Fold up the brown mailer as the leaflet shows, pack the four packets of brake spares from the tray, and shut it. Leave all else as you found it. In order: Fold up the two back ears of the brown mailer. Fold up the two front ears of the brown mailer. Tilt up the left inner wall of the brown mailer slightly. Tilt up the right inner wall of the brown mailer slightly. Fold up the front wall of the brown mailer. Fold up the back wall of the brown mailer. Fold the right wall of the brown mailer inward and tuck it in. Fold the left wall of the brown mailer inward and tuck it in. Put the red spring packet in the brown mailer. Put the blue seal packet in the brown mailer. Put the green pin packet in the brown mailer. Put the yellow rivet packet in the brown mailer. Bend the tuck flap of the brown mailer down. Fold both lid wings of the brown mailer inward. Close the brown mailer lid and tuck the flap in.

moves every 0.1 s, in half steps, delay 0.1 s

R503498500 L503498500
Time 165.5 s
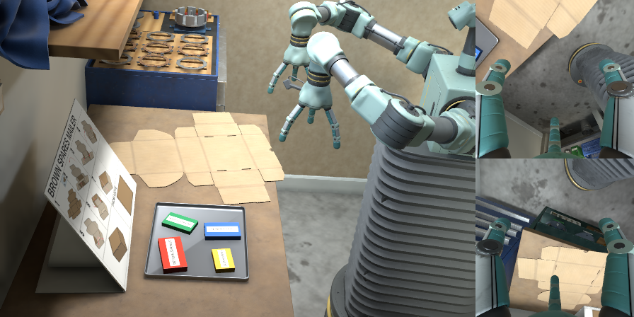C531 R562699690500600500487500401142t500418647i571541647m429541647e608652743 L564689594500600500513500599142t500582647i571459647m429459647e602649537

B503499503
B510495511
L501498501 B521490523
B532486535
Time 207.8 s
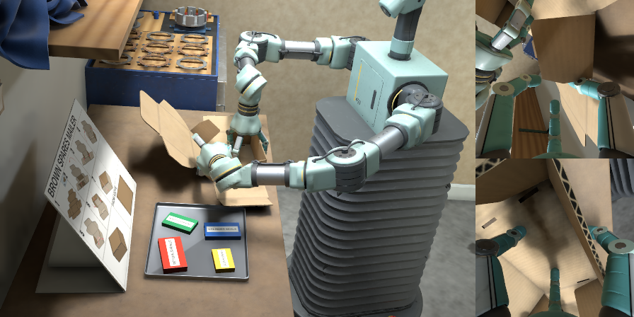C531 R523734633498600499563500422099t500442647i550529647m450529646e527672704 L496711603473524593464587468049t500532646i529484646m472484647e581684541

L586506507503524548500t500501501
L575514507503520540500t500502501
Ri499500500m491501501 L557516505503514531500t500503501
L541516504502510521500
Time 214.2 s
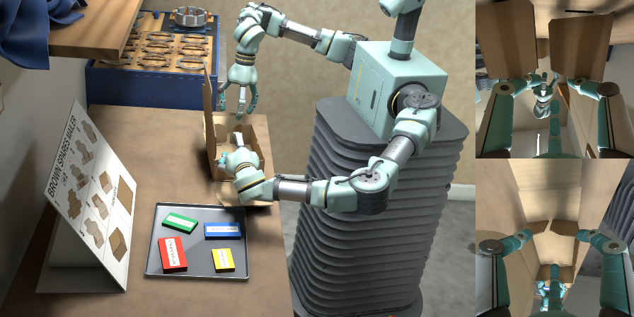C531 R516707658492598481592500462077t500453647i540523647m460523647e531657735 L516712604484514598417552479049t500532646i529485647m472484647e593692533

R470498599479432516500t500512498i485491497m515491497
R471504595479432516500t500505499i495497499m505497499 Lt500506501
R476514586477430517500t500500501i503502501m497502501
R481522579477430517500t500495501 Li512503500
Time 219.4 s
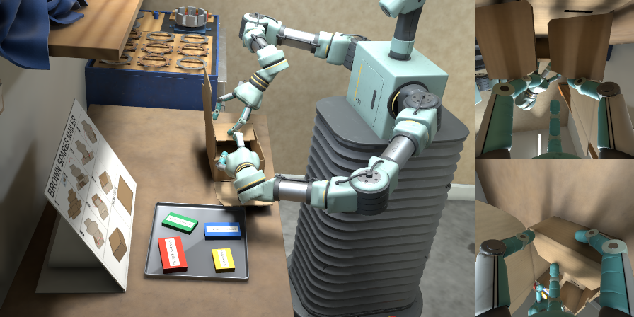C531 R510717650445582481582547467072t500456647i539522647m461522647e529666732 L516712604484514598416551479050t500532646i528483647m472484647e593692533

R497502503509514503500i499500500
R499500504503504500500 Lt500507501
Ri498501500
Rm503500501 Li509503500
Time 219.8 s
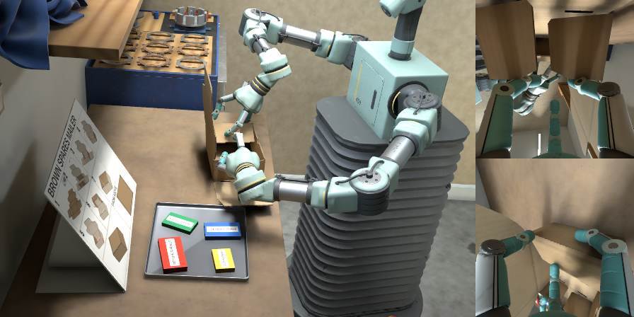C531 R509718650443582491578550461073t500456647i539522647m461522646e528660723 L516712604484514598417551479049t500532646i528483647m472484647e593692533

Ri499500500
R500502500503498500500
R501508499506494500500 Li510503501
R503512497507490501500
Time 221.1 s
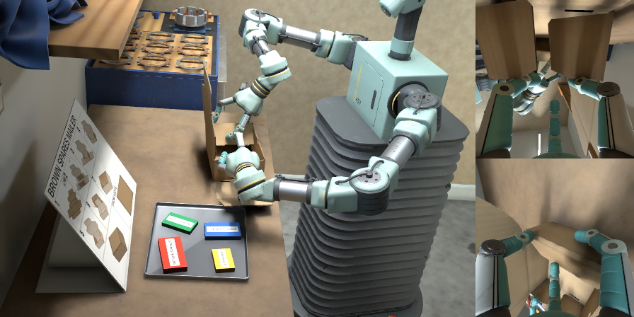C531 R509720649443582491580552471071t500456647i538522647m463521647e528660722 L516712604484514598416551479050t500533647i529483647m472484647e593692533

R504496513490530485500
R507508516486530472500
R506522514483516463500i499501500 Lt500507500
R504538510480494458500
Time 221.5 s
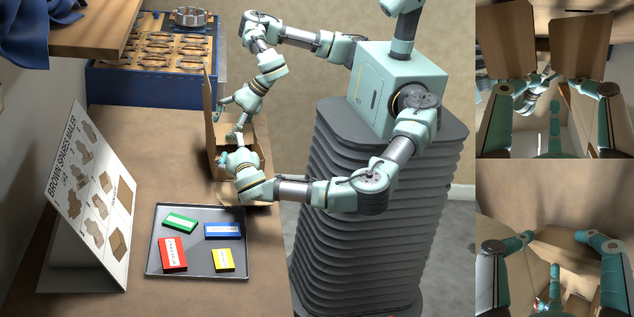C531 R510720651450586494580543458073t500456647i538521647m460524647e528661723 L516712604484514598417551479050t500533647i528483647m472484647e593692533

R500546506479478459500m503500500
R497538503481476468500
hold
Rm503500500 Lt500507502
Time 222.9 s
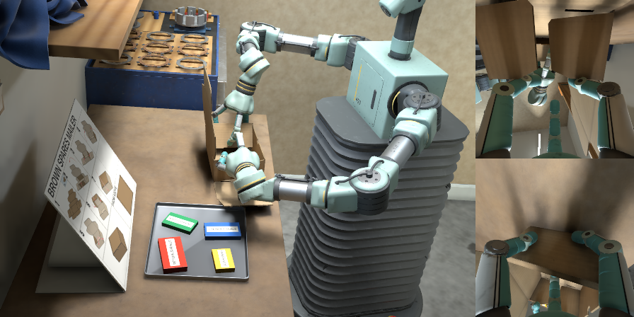C531 R511727652473594479591518464065t500462647i533518647m460523647e529674734 L516712604484514598417551479050t500533647i528484647m472484647e593692533

Rt500507499i495498499
Rt500507499i494497499m501500500
Rt500507499
R501498499t500507499i495498500m500499500
Rt500507499i495498500
R501498499t500507499i495498500
Rt500507499i494498499m500499500
Rt500507499i493498499
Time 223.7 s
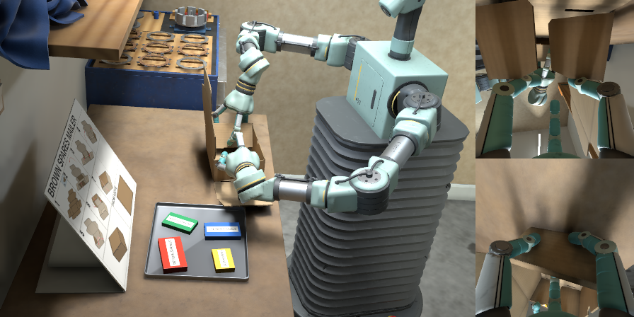C531 R511727652473594479591518463060t500466647i529515647m459524647e529674734 L516712605484514598417551479050t500533647i528484647m472484647e593692533

Rt500507499m501500500
R501498499t500507499i494498499m501500500
Rt500507499i494498499m500499500
Rt500508499i494498499m500499500
Rt500508499i494498499 Lt500506501
Rt500508499m500499500
Rt500508499i494498500
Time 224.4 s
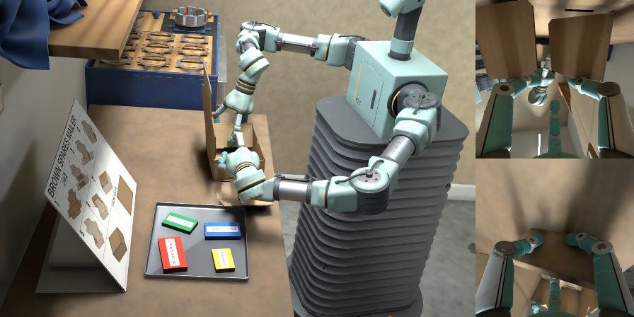C531 R511727653473594479591519463055t500471648i525513647m457525646e529674734 L516712605484514598417551479050t500533647i528483647m472484647e593692533

R501498499t500509498m500499500
Rt500509498i493498499
Rt500510498i492497499m501500500
Rm501500500 Lt500505501
Rt500509499i493497499m500499500 Li509504500
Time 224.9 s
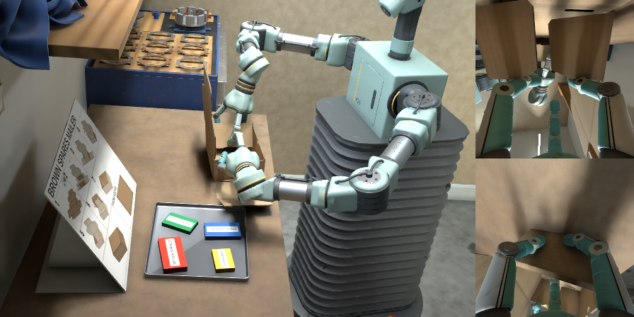C531 R510727653473594479591519463052t500474648i522511648m456526646e529674735 L516712605484514598417551479050t500533647i528483647m472484647e593692533

R501498496t500509498i492497498m500499500
R501498496t500510498 L501520499
R501498499t500510498i492497499m500499500
Rt500510498 Lt500506501
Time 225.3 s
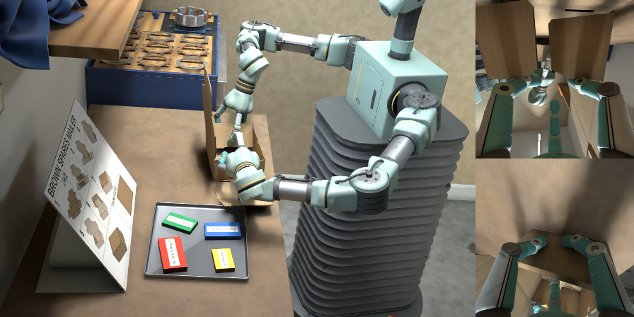C531 R510727653473594479591519463048t500477649i519509648m454527646e529674735 L516712605484514598417551479049t500533647i528484646m472484647e593692533

Rt500510498i493498499m500499500
Rt500510498i492497499
Rt500510498i492497499 Li510504501
R501498496t500511497i491497498m501499500
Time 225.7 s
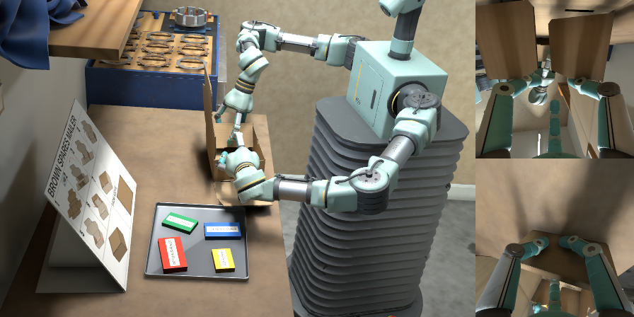C531 R510727654473594479591519463044t500481649i515507648m453528646e529674736 L516712605484514598417551479049t500533647i528484646m472484647e593692533

R501498496t500512497i490497498
R501498496i491497498m501499500 Li510504500
R501498496t500511497i496500498
R503498497t500507497i494499497
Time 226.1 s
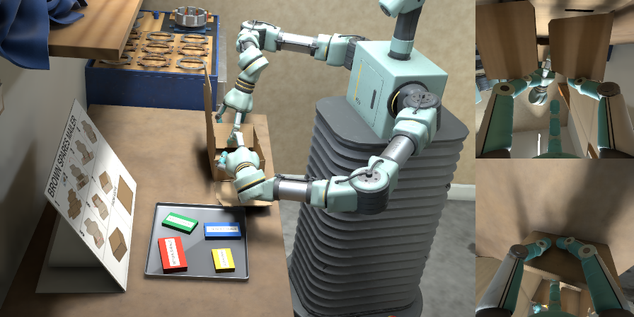C531 R510727654473594479591519463039t500485649i512504649m452528646e529674736 L516712605484514598417551479050t500533647i529484647m472484647e593692533

Rt500509495i490497495m507495500
Rt500512494i487494493m512493500
R503498497t500513493i486494492m514491499
hold
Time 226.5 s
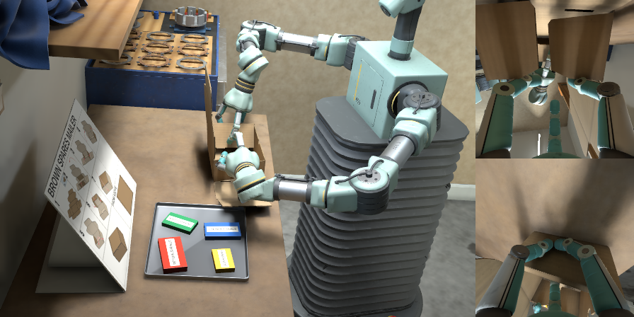C531 R510727654473594479591519463032t500489647i508502646m454527646e529674736 L516712605484514598417551479049t500533647i528484647m472484647e593692533

R500498497t500510495 Li510503500
Rm506497500
hold
Ri489495494
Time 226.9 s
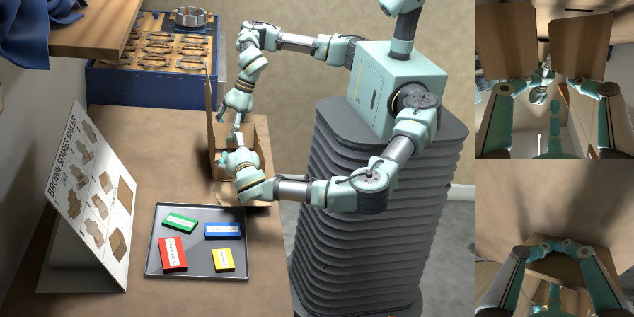C531 R510727655473594480591519464023t500492646i506502645m461522646e529674736 L516712604484514598417551479049t500533647i528484646m472484647e593692533

hold
hold
R501498496500500503500t500514492i482491488m512493497
R501498499t500521487i474486479m523486493
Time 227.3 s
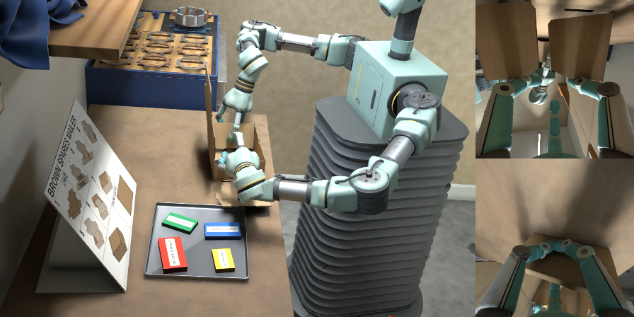C531 R510727655473594479591518464023t500492646i506502646m462522646e529674736 L516712604484514598417551479049t500533647i528484646m472484647e593692533

Rt500522486i473486478m523486493 Lt500507501i511502501
Rt500524486i471484477m519489493
Rm511493496
R501496496m507496497
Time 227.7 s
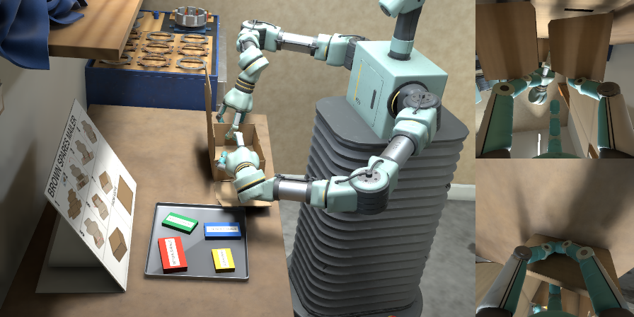C531 R510727655472594480591520463006t500495645i504504646m480512642e529674737 L516712605484514598417551479050t500533647i529484647m472484647e593692533

R501496496t500525485i469480475m507495497
R501496496499500499500
hold
Rt500527484i469479473m510494495
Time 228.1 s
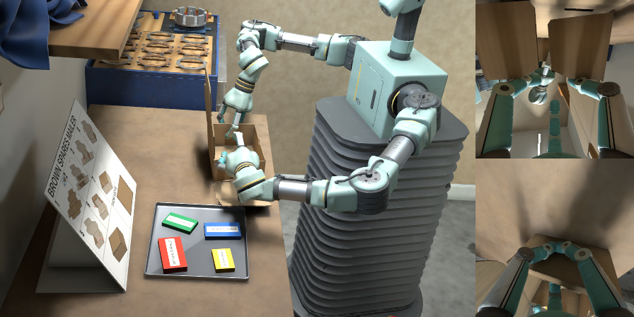C531 R510727655472594480591519463005t500496647i503505648m481512642e529674737 L516712605484514598417551479050t500533647i529484647m472484647e593692533

Rt500527483
Lt500506501
Ri468478472 Li510502500
hold
R501498496m510493494
R501498499i468478471 Li510502500
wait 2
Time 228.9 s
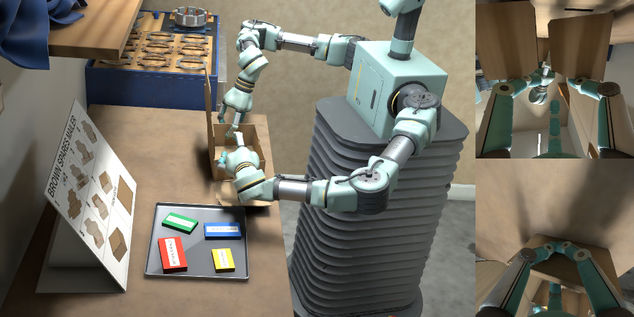C531 R510727656472594480591519463004t500497648i503505648m482512642e529673737 L516712605484514598417551479050t500533647i529484647m472484647e593692533

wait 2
Rt500529478i465476465m514490491
R501498496500500500500t500530478i464476464m516490491 Li510502501
R501498499m516490490
Ri464475463
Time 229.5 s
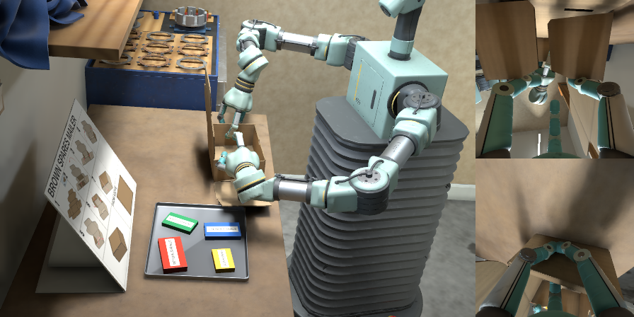C531 R510727656472594481591519463004t500497647i503506648m482512642e529673737 L516712604484514598417551479050t500533647i529484647m472484647e593692533

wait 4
R501506499
R501514499
R501520499
R501526499500500500500
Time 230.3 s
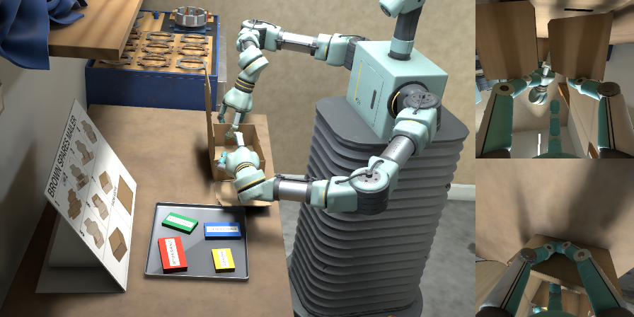C531 R510727656472594481591520464004t500497647i503506648m482512642e529673737 L516711604484514598417551479050t500533647i529484647m472484647e593692533

R501530499
R500532500m515491492
R500530500t500530477 Lt500505501
hold
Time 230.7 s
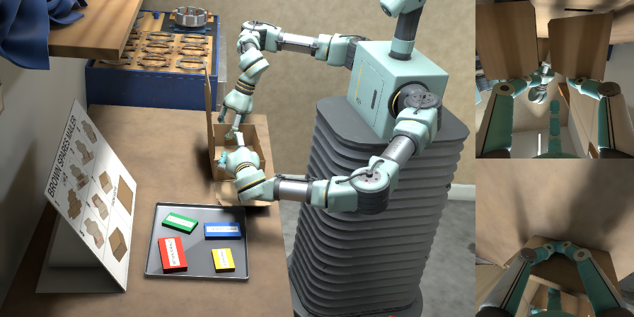C531 R510729655471594481591520464004t500497647i503505648m481510641e529675737 L516711604484514598416551479050t500533647i528484647m472484647e593692533

hold
hold
R499522499
R499526499
R499530499
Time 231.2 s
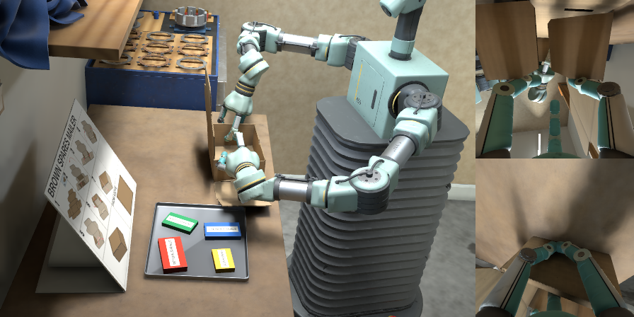C531 R510730655471594480591520464004t500497647i503505648m481509641e529676737 L516712604484514598416551479050t500533647i528484647m472484647e593692533

R500528500
hold
R501520499
Lt500505501
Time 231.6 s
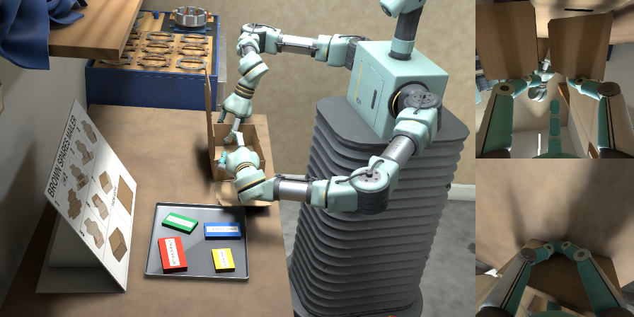C531 R510732655471594480591520464004t500497647i503505648m480508641e529677737 L516712604484514598417551479050t500533647i528484647m472484647e593692533

Li509501500
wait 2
R500508497t500525482i469478470m514495495
R501502496t500499495i492492489m502502501 Li510501501
R501498496t500469501i524510499m487510505
R501496493t500465500i532516499m482513505
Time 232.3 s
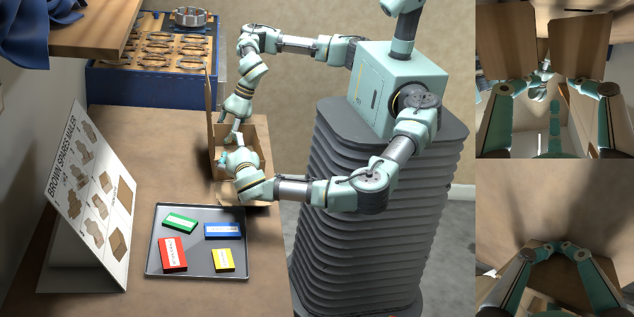C531 R510732655472594481591520464005t500496647i504505648m480509641e529677737 L516712604484514598416551479049t500533647i528483646m472484647e593692533

Rt500472501i531518502m480513504
R501494496t500483499i521512500m485510502
R501498499i517510500 Li510503501
R503498500i516509500 Li510503501
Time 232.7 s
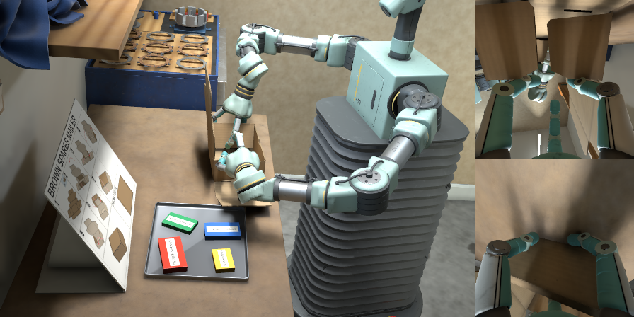C531 R510732654472594480591520464063t500461647i529517646m460523647e529676736 L516712604484514598417551479050t500532647i528483647m472484647e593692533

R506494503500508503500i515509501 Li510503500
R510490504503514508500i513508501m501500500
R509490506511498514500i511507502m503499500
R507488507520476520500m505498499 Li510503500
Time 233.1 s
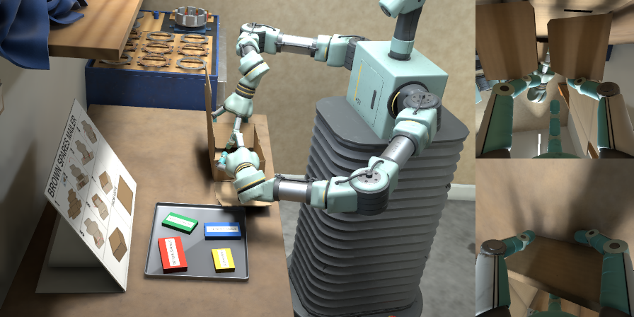C531 R510730654470594482590521461077t500456647i539522645m455526647e529676735 L516712604484514598417551479049t500532647i528483647m472484647e593692533

R503488508526462520500m506497499
R501486510526458520500i504501501m506497499 Lt500507500i510503500
R500484508524464518500i499499501m506497500
R501484507521468518500i493496500m506497500
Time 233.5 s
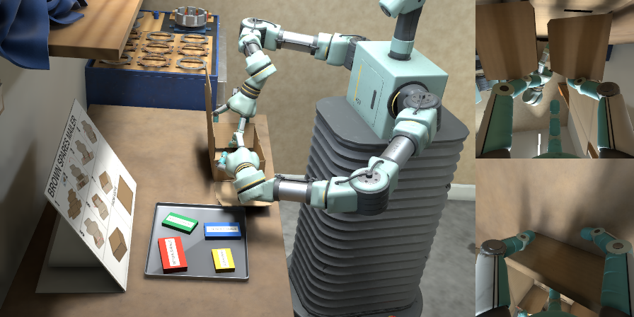C531 R511729655463592487591534478081t500456647i547527647m458524646e529670732 L516712604484514598417551479049t500532646i528483646m472484647e593692533

R504484507520474517500i492495500m506497500
R506482506520478517500i494496499 Lt500507502i511503501
R504482507518482515500
R504480507516484515500m505499500
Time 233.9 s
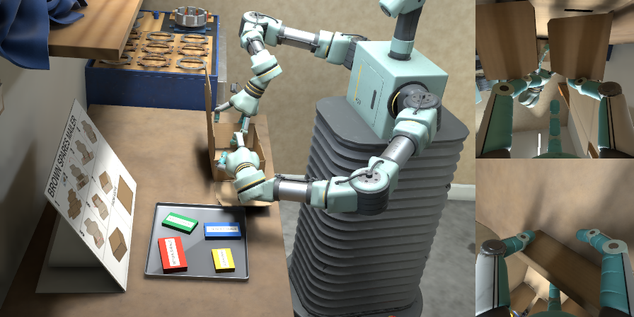C531 R511726656455589491590544497073t500457647i540523647m461522647e529664730 L516712604484514598417551479049t500533646i528484646m472484647e593692533

R504482507511486514500i499500500m504499499
R506482508510486513500
R506484508507486513500m504499499
R506482508507488513500
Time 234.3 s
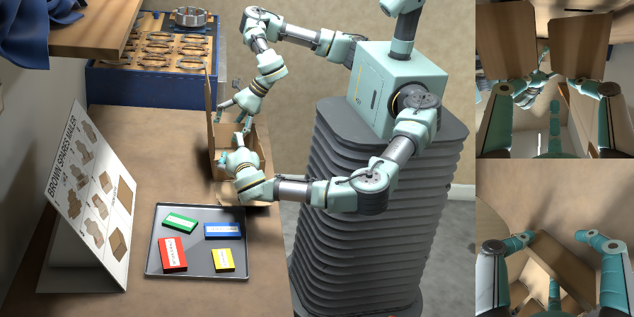C531 R511723657449586493585552508071t500456647i538522647m462521647e529659728 L516711604484514598417551479050t500533646i529484647m472484647e593692533

R506482508506488514500
R504482507507488513500m505500500
R500482503511482508500
R493486499517476503500
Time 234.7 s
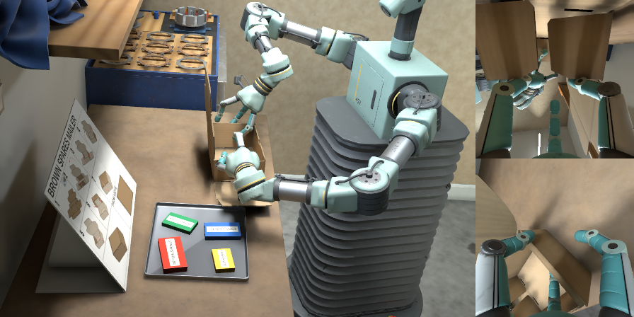C531 R512721658443582493580557516072t500456647i538522647m461521647e530656728 L516711604484514598417551479050t500533646i529484647m472484647e593692533

R490492496520472500500m506500499
R491496494523470500500m506500499
R496502499521470498500m507500499 Lt500506502
R496506501520472497500
